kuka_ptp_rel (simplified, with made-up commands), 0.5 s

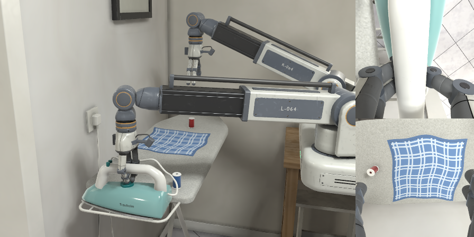R joints 8 113 175 0 -113 -98, 594 -249 1156, 0 0 -100, 0 100 0, 126, tips 0 -75 146, 12 74 147, -12 74 147. L joints 18 93 212 -2 -94 -108, 646 375 962, -2 4 -100, 0 100 4, 0, tips 0 8 143, 12 -3 144, -12 -3 144. Torso joints 659. Camera 209 1355 1451, 27 -92 -28, -96 -28 0

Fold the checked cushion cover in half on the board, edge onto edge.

L: GRIP(42.6)
L: SET_thumb({thumb_x 0.0, thumb_y 20.1, thumb_z 2.0})
L: SET_index({index_x 0.0, index_y -24.3, index_z 1.9})
L: SET_middle({middle_x 0.0, middle_y -24.7, middle_z 1.7})
